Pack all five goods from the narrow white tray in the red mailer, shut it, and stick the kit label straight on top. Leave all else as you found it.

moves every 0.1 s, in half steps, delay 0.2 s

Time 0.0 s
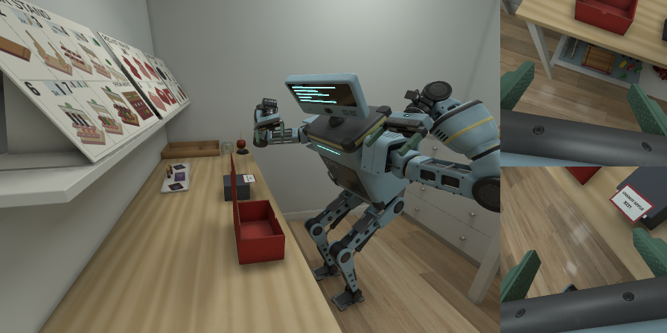C521 R526561504496564423408527528110e521581598 L603547412430567476471505596110e668565379

hold
R500494500 L500494500
R503478501e502480499 L503480501e500480500
R503460501e504464500 L503462501e503464501
R500452500e506454500 L503452501e505456502
R500456500e506458498 L500456500500500500500e505456502
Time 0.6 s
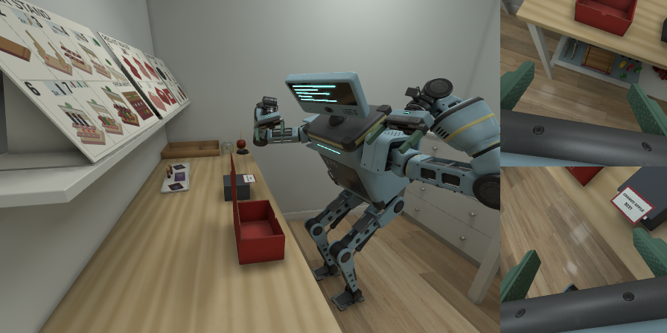C521 R527557504496564423408527528110e521579598 L603543412430567476471505596110e668563379

R499464498e507462502 L497462499e504462500
R497478499e508474505 L497476499e500476500
R497496499 L497494499
hold
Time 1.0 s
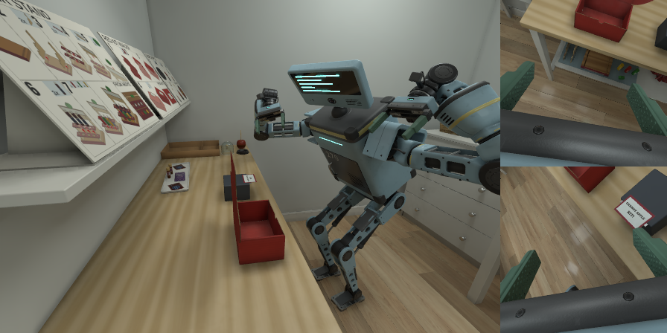C521 R527548504496564423408527528110e522569598 L603534412430567476471504596110e669553379

hold
hold
hold
B501501501
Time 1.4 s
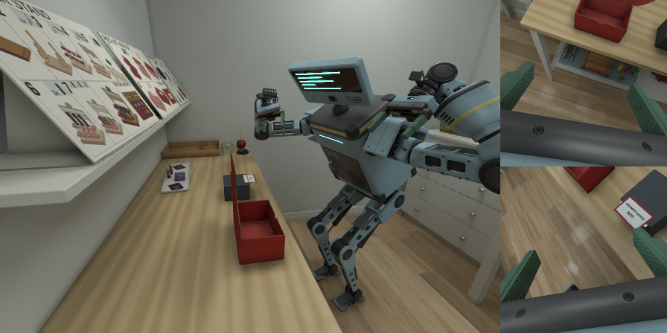C521 R526549504496564423408527528110e523569598 L603534412430567476471505596110e668553379

B506505503
B513512506
B521518510
B527524513
B532528516
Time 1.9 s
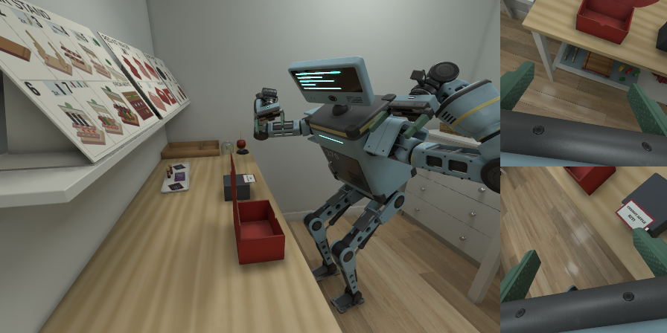C521 R525548501497564423408527527110e520568594 L603534410430567475471505595110e668553376

B536532518
R499500498 B538534519
B540536520
B539536520
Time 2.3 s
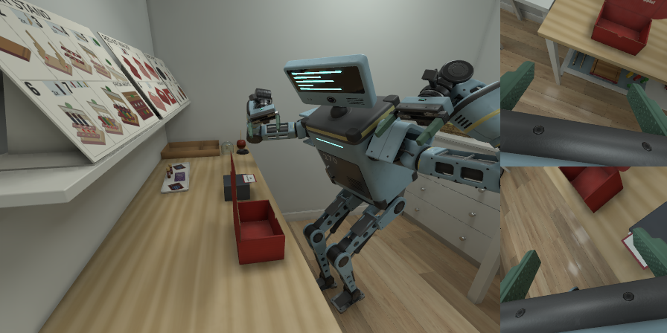C521 R518548480500564423406527522110e509568573 L599534392431567472466505594110e666553362

B538534519
B535531517
B530527515
B525522513
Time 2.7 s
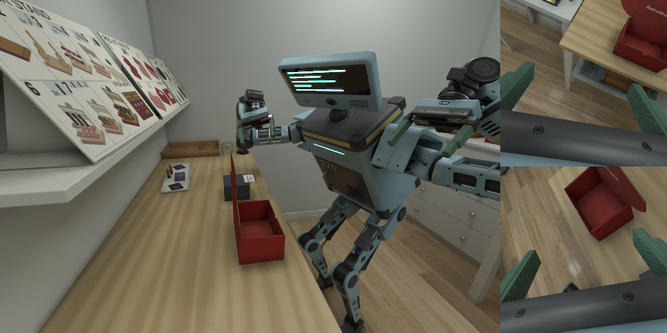C521 R509548452505564424405527517110e495568545 L596534369433567468461504592110e665553344

B519516510
B512510506
hold
hold
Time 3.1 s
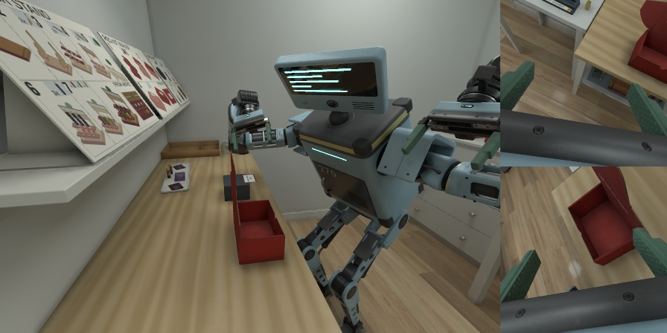C521 R505548433508564424405527513110e487568526 L595534354435567466457504590110e665553331

hold
hold
hold
hold
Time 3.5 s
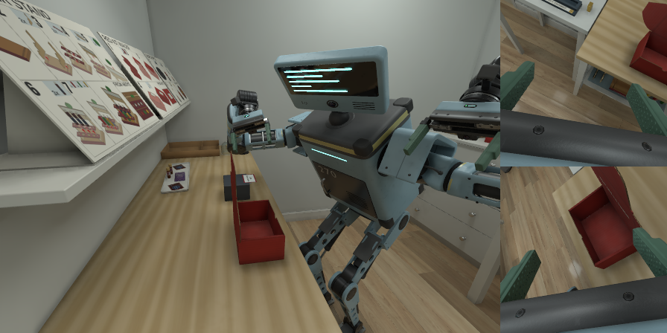C521 R505548432508564424405527513110e486568524 L595534353435567465457505590110e665553330

hold
R494512511503510501491
R486526520505520502478
R481538529507528502500
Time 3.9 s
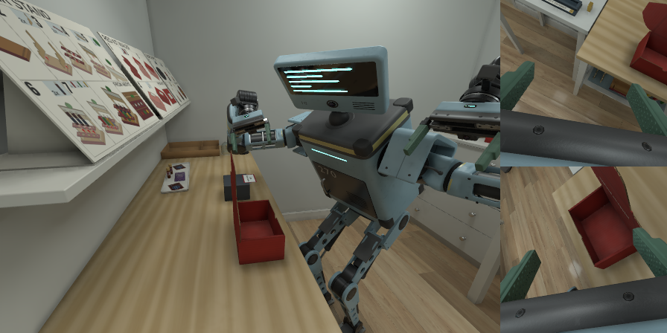C521 R505548432508564424405527513110e486568524 L595534353435567465457505590110e665553330

R477544535507534502486
R476546537508536503500
R476548537508536503485
R471546541510536503500
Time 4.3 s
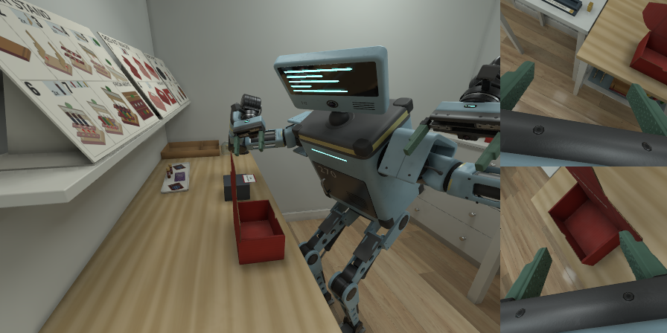C521 R501556437492568427409525532074e487570532 L595534353435567465457505590110e665553330

R464546546510536503484
R454546554510536503500
R444544560508536503500
R432540569508534503500
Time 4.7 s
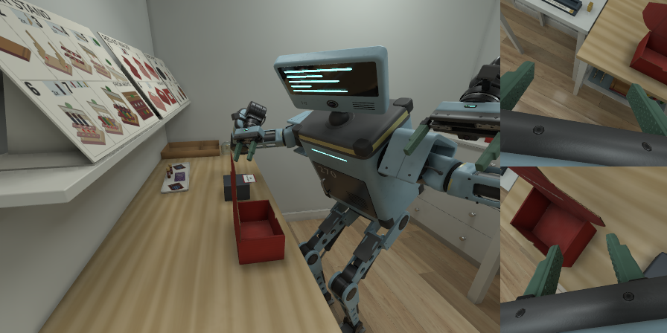C521 R494566446472572436420520557045e490571540 L595534353435567465457504590110e665553330

R421536573507532502500
R415528574507528502500
R414524572507522502500
R414520572505520502500e534488555
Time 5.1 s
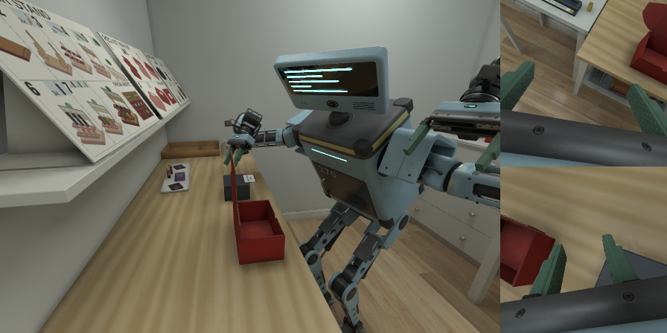C521 R480575460456574449437515576044e495573553 L595534353435567465457504590110e665553330

R414520572505518502500e532486550
R413518570505518502500e527488541
R415518569503518501500
R415518569503518501500
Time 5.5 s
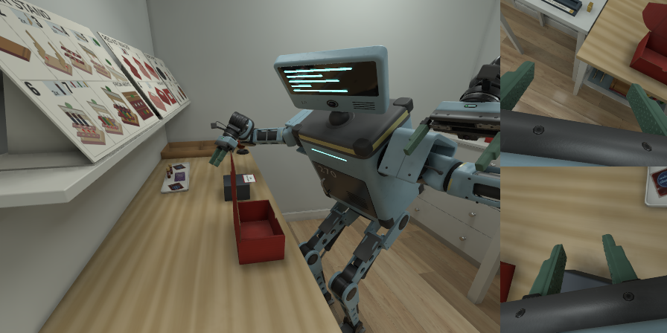C521 R461579476448575460450511586044e502571565 L595534353435567465457504590110e665553330

R414518572505518502500
R414518572505518502500
R416518571505518502500
R415518569505518502500
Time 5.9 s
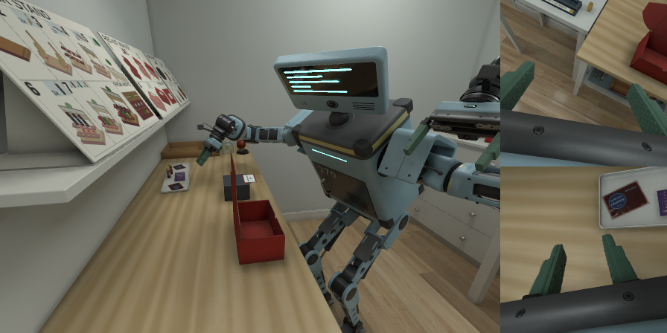C521 R443583491442576469461508592044e506570571 L595534353435567465457504590110e665553330

R415518569505518502500
R415520569505520502500
R417518568505520502500
R418516566504518500500
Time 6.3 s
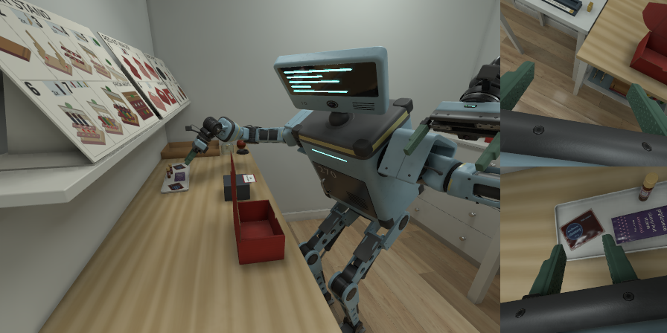C521 R424587506438576480474504596044e506571570 L595534353435567465457504590110e665553330

R423514562503516503500
R443512546503512503500
R464506529503508501500
R482500514
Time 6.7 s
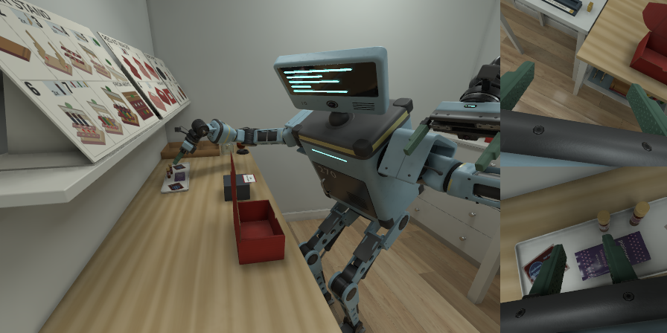C521 R406590521435576491487501599044e502572565 L595534353435567465457504590110e665553330

hold
hold
hold
R487522501
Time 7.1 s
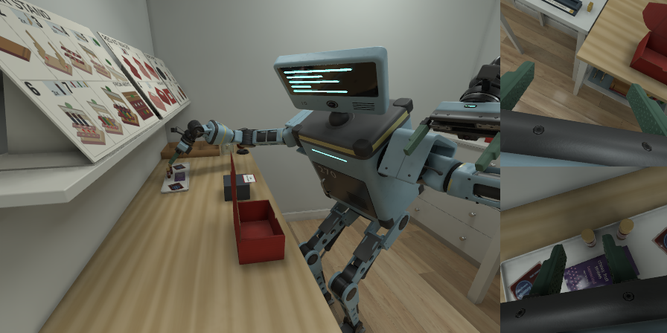C521 R401591525435576494490500600044e501573563 L595534353435567465457504590110e665553330

R473544502
R467558502
R468556501
R477544500
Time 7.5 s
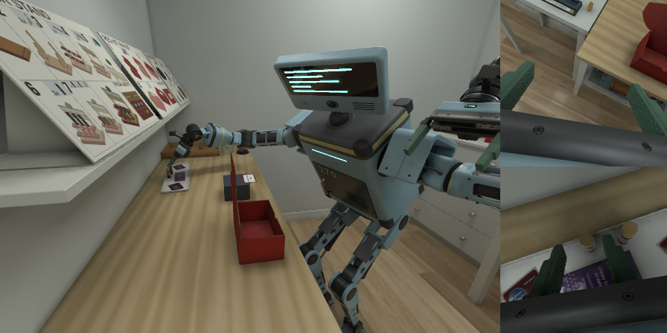C521 R397597525435576494491500600044e500574561 L595534353435567465457505590110e665553330

R483528500
R491514499
hold
hold
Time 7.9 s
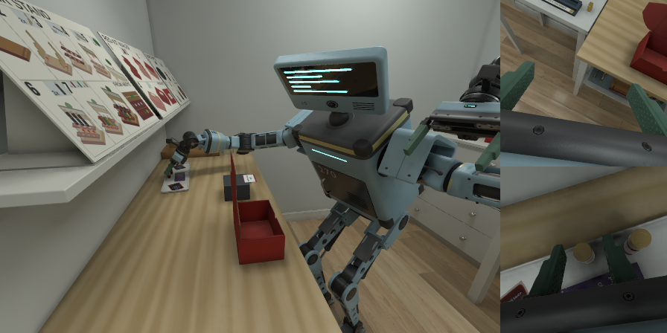C521 R392606525435576494490500600044e498578556 L595534353435567465457505590110e665553330

R501498502500500500472
hold
R500500500
hold
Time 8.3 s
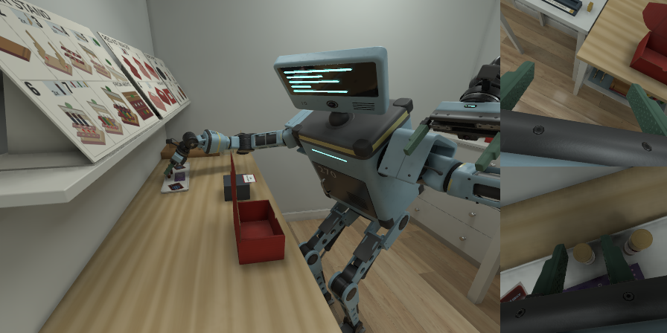C521 R392606525435576494491500600033e498578556 L595534353435567465457505590110e665553330

hold
hold
R503470501e500484504
R506436500e496470506
R517410494
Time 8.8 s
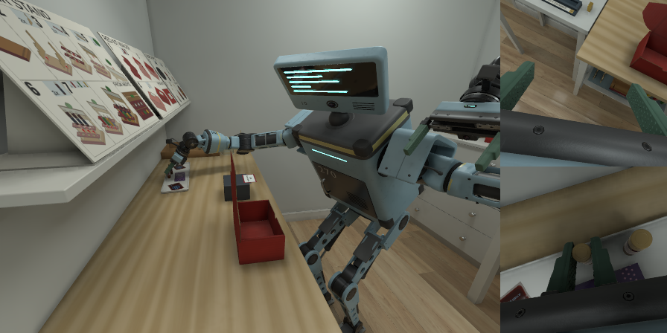C521 R392606525435576494490500600018e498578556 L595534353435567465457505590110e665553330

R533410481
R555428464
R574458448
R585484437500498500500
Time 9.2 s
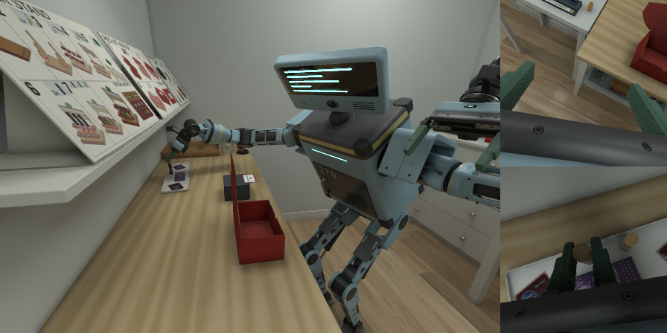C521 R398587522435575494491500600018e498571558 L595534353435567465457505590110e665553330

R588492434
R590496433
R589496431
R589498431500498500500
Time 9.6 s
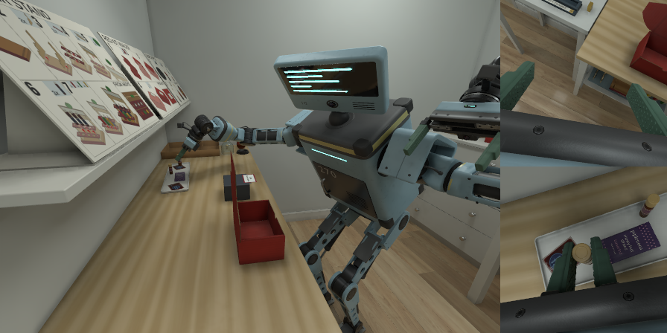C521 R416583509434575494490500599018e501571563 L595534353435567465457505590110e665553330

R591498431
R591498431499498498500
R589496431499498498500
R589496431499498498500e477506464
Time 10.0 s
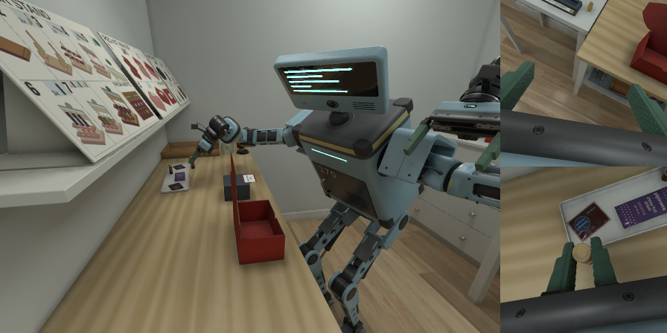C521 R436583495434575493489499599018e501572563 L595534353435567465457505590110e665553330

R590496429499498498500e473504452
R590496429500498500500e470488449
R589496429500498500500e468470450
R589496431500498500500e467458442
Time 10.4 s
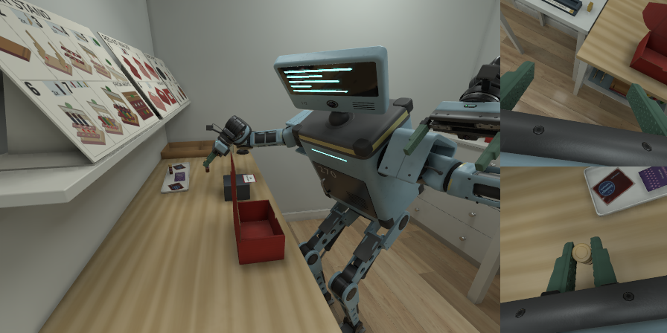C521 R456582480435575492487500599018e496574555 L595534353435567465457505590110e665553330

R589494429e466452428
R584496423499498498500e468446412
R575498416499496498500e475440401
R566498410500496500500e482432393
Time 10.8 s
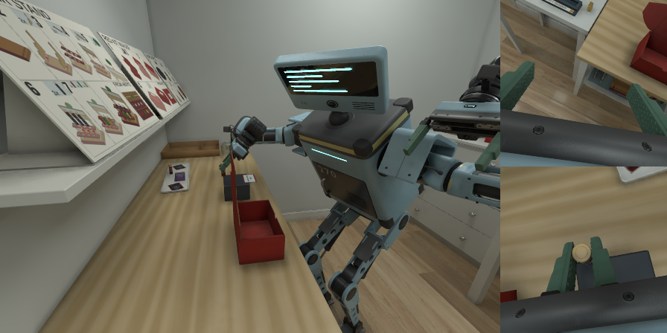C521 R475581465434575491487500599018e489565541 L595534353435567465457505590110e665553330

R558498405e492426390
R547498398500498500500e502424390 Le500500500
R536500394e515424394 Le498500501
R525502392500496500500e523426403
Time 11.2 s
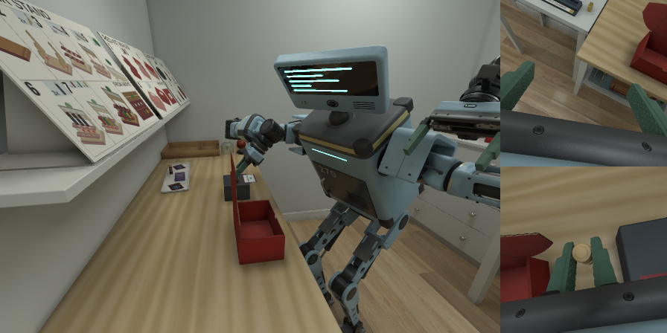C521 R488581446435575490485500599018e485551519 L595534353435567465457505590110e665553330

R518500390e534428405
R513500390499496498500e543436406
R511500389499496498500e542464409
R510500387e539494408
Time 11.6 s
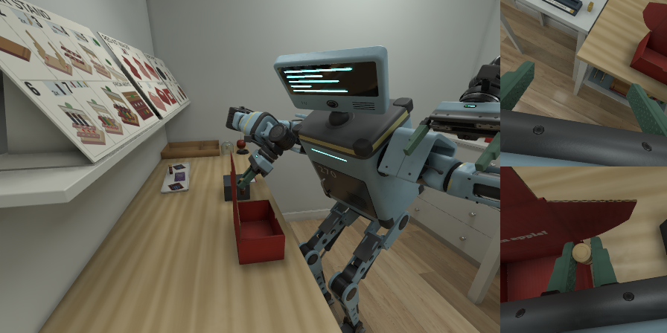C521 R494581422435575489483499599018e491535496 L595534353435567465457505590110e665553330

R510502387498496501500
R511502389
R510502398500496500500
R508502422
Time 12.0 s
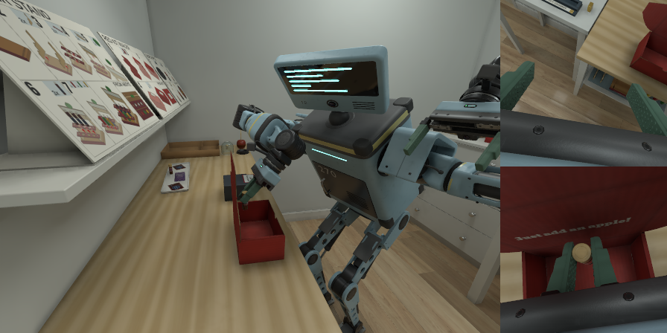C521 R496581398435575488481500598018e500531476 L595534353435567465457505590110e665553330

R504502449
R501500476
R499500492497498499500
hold
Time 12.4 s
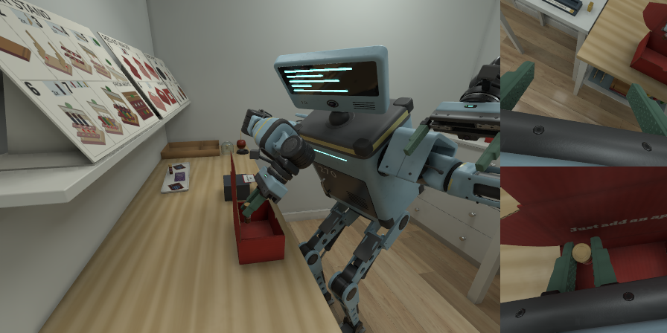C521 R498582383435575488481499598018e509534463 L595534353435567465457505590110e665553330

R500500500500498500500
hold
R500504500
R497526499
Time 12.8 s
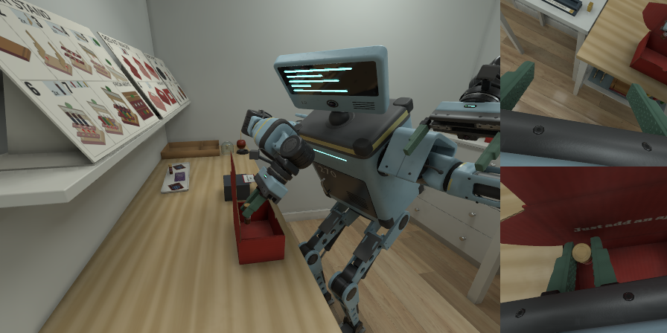C521 R498581383436575487479500598018e509535462 L595534353435567465457505590110e665553330

R493554498
R490578497
R492588497
R495574498
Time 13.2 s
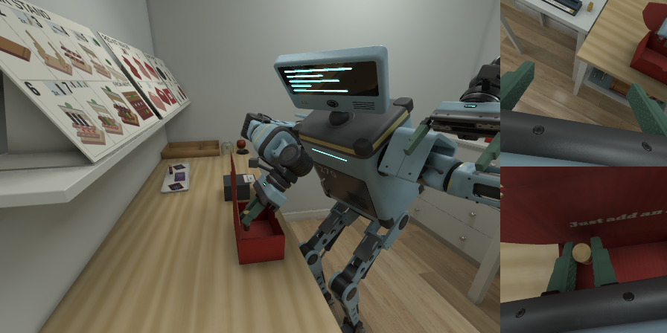C521 R497589383436575487479500598018e509538462 L595534353435567465457504590110e665553330

R496554500
R497536499
R500526500500500500512
R500512500
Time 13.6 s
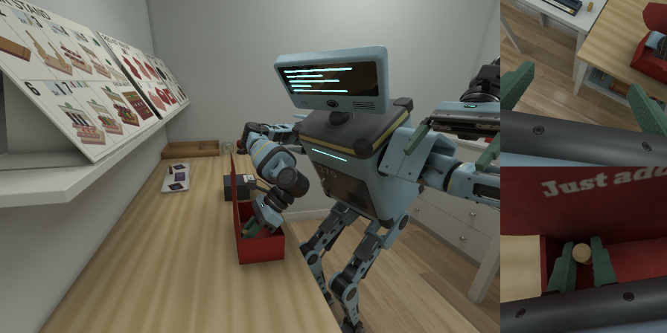C521 R495604382436575487479500598018e508546460 L595534353435567465457504590110e665553330

hold
hold
hold
hold
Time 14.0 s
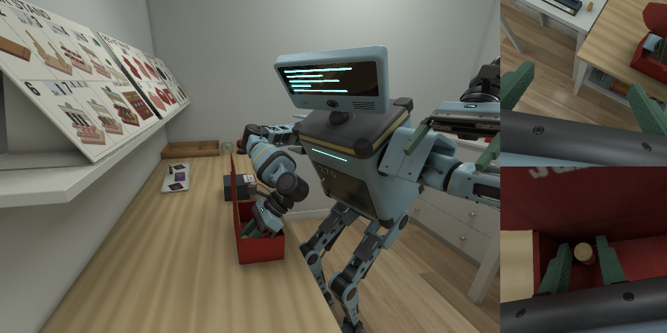C521 R495606382436575487479500598030e508548460 L595534353435567465457505590110e665553330

hold
hold
hold
hold
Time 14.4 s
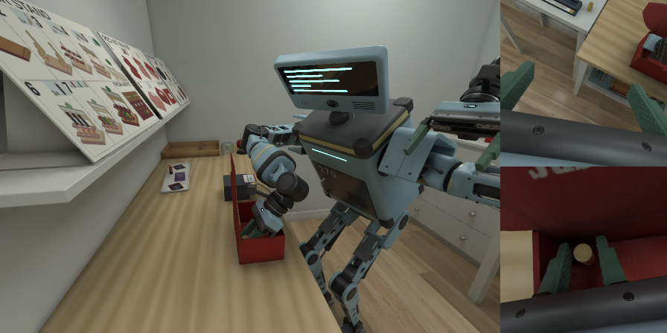C521 R495606382436575487479500598030e508548460 L595534353435567465457505590110e665553330

R509472501e501478504
R519442505e504458505 Le498500501
R530418516
R534414532500500500504
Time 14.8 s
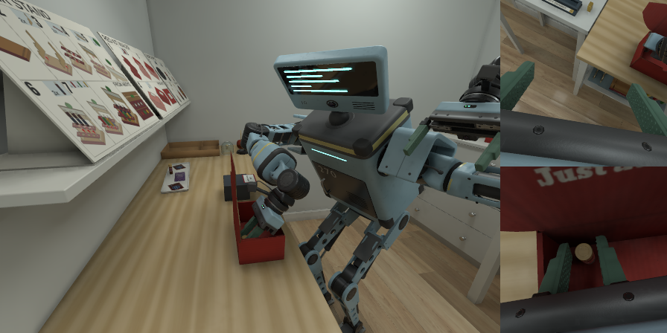C521 R496602382436575487479500598030e508547460 L595534353435567465457504590110e665553330

R532434561500502500500
R527466588500504500503
R525490604
R521502610500504500504e468474566
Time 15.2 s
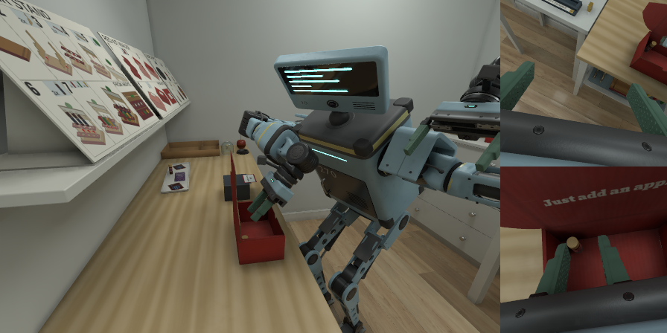C521 R503587392435575487480500598037e506536465 L595534353435567465457504590110e664553330

R513508613502504499500e469476570
R505508614502504499503e470482574
R492508612501504497500e468494583
R479508611501504497500e469498593
